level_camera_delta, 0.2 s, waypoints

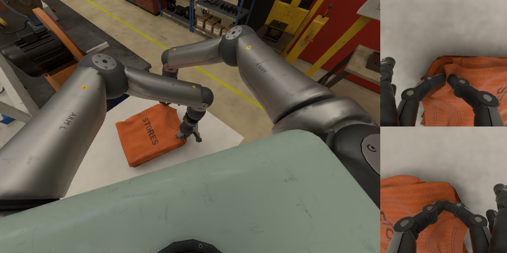R -148 651 480, -23 97 -11, 86 26 44, 0, tips 0 -7 144, 23 83 143, 0 4 145, -23 78 145. L -31 651 257, -24 96 -12, -86 -27 -44, 0, tips 0 15 145, 23 -81 144, 0 -4 146, -23 -85 142. Base. Camera 739, 0 90 44, 100 0 0

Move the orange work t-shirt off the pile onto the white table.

R498494500500500500500t500516492i500497501m500475486r500501500 L500495499500500500499t500492497i500500499m500512494r500505503 B500500500
